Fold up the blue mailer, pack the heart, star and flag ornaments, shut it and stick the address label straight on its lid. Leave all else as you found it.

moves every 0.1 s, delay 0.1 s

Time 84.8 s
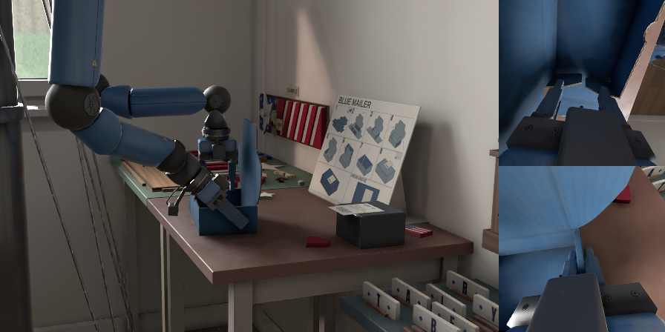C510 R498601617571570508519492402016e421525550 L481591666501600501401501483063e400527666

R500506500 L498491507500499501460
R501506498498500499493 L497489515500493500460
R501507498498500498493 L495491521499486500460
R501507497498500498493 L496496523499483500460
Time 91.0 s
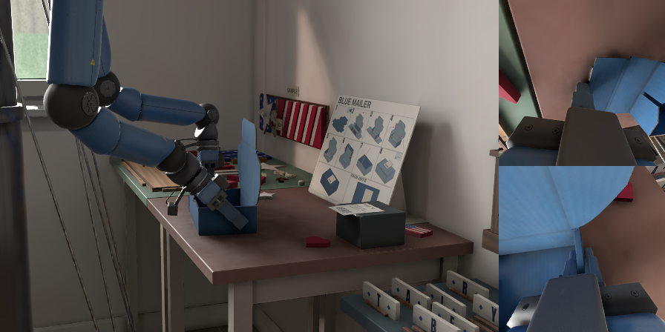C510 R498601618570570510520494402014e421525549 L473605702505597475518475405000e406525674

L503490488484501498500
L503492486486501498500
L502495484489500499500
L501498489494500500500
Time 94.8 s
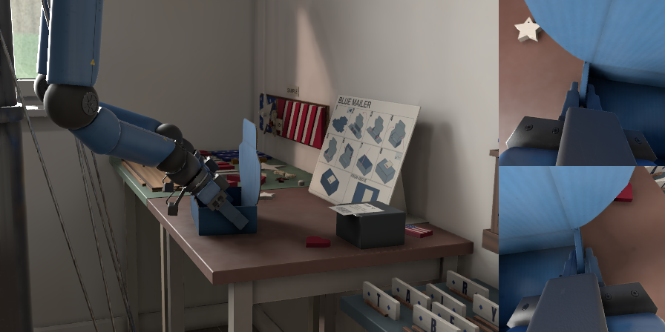C510 R498601618571570510520494402014e421525550 L488600670565574518517509402015e377525668

L500508503504499494500
L500510502502500496508
L499512502501499497500
L499513502501500497500
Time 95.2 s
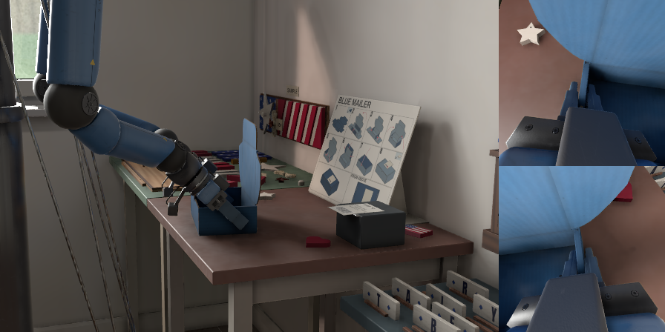C510 R498601618571570510519494402014e421525550 L488600670570569520518510402017e377525669

hold
L498512503501499498508
hold
hold
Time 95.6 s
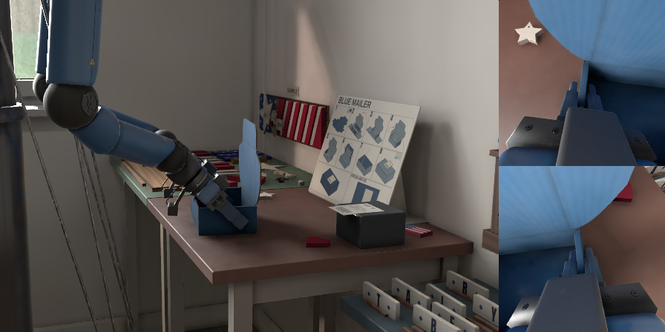C510 R498601617571570510519494402014e421525550 L488601670570569519517509402018e377525669

hold
hold
hold
hold
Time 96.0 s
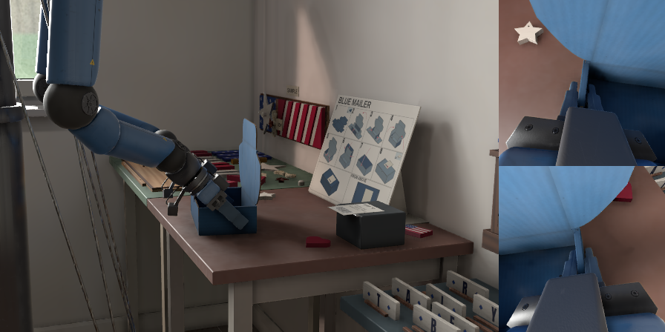C510 R498601617571570510519494402014e421525550 L488601670570568518517509402017e377525669

hold
hold
hold
hold
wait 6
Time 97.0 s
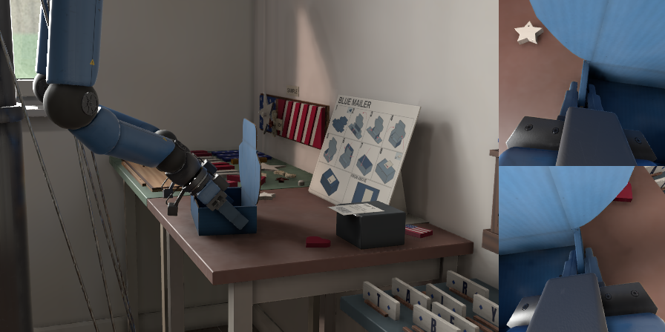C510 R498601617571570510519494402014e421525550 L488601670570569518517509402017e377525669

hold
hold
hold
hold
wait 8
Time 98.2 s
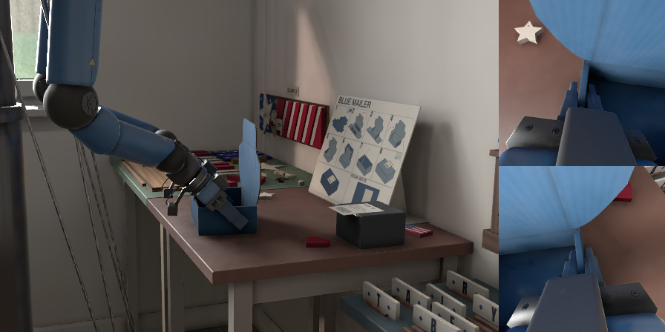C510 R498601617571570510519494402014e421525550 L488601670570569519517509402017e377525669

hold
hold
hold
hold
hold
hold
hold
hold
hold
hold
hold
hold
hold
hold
L499510504
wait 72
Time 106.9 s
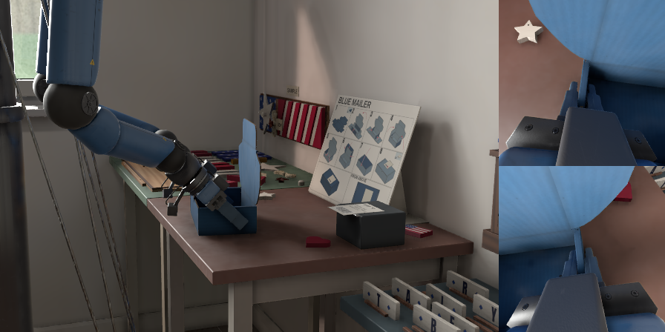C510 R498601617571570510519494402014e421525550 L488601669570569519517509402017e377525669

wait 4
R502504499498500498500 L501505503501500498490
R502502500499500498500 L502501502500500499500
R506501502 L505499504
R511501505499499498500 L510499506
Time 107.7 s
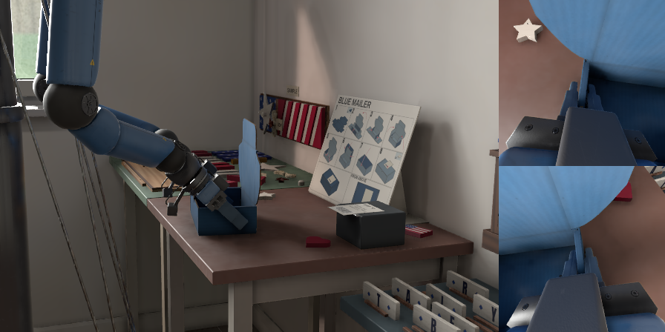C510 R498601617571570510519494402014e420525549 L488601669569570518517509402017e376525669

R520500510499498499500 L517498510502499498492
R528500515499497499500 L523498514502498498493
R534499518498496499500 L528498517502497499493
R537499519498496500500 L530498518502497500500
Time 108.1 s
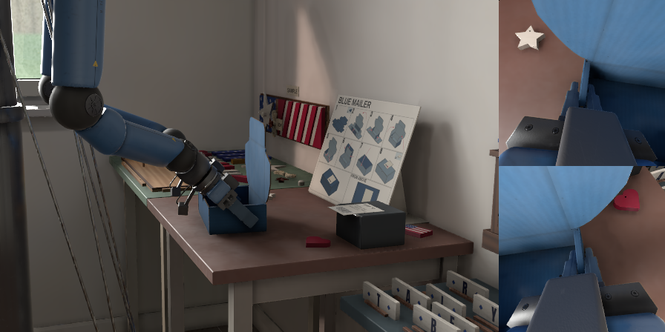C510 R505601621571569512521495402014e422526555 L494600673570569519520507402015e381526667

R537498519498496500500 L530497518503496500500
R536497519497496500500 L530497518503496500500
R535497519497496500500 L529497518503496500500
R535497519498496500500 L529496518503496500500
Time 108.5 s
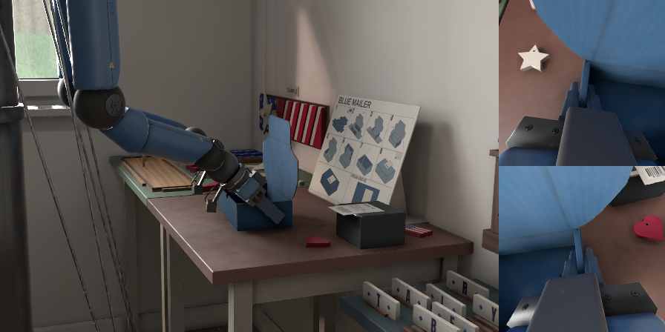C510 R521600630571569517527495404014e431527566 L507600681569569523525507403014e394527666

R534497518498496500500 L527496517503496500500
R531497516497496500500 L525497516503497500500
R522498511 L518498512503498500500
R513498506 L511498507503499501500
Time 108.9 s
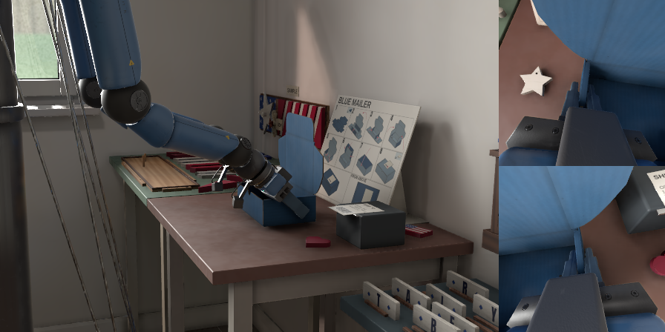C510 R536599637570569521533495406014e442525576 L519599688567569526530507405014e406526667

R505499503498499500500 L504498504
hold
R499499499
hold
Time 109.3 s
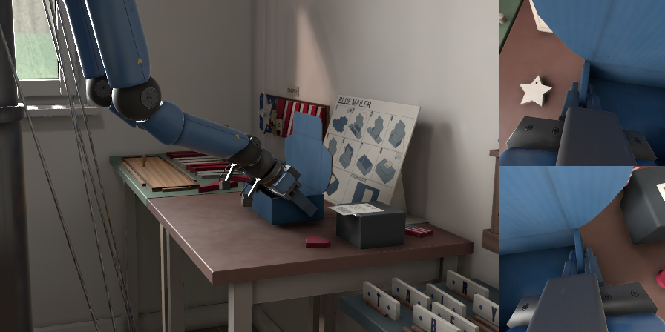C510 R539599639569569522534496406014e445524578 L522599689567569527531507405014e410525667

B501500500
B505500500
B513500500
B519500500
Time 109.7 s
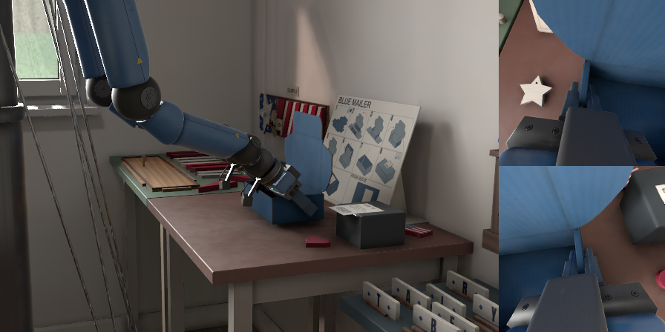C510 R540598640569569521534495406014e446524579 L522598689567569527531507405014e410525668

B520500500
R502502500497499500500 B514500500
R500500500
R497497499497499499500 L497498500503500500500
